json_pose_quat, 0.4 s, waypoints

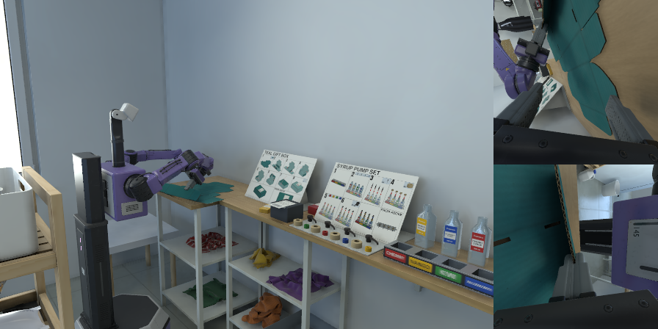R 428 -43 47, -76 -16 -62, -61 -13 78, 3. L 594 232 87, -9 -91 -41, 43 34 -84, 94. Base. Camera -615 -1943 602, 60 77 -19, 79 -62 0
{"right": {"position": [0.428, -0.043, 0.047], "rotation": [0.336, 0.700, -0.568, -0.274], "gripper": 0.003}, "left": {"position": [0.594, 0.232, 0.087], "rotation": [0.082, 0.210, 0.814, -0.535], "gripper": 0.094}, "base": [0.000, 0.000, 0.000]}

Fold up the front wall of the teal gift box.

{"right": {"position": [0.427, -0.043, 0.047], "rotation": [0.337, 0.700, -0.566, -0.275], "gripper": 0.005}, "left": {"position": [0.629, 0.232, 0.067], "rotation": [0.002, 0.012, 0.730, -0.683]}, "base": [0.000, 0.000, -0.001]}
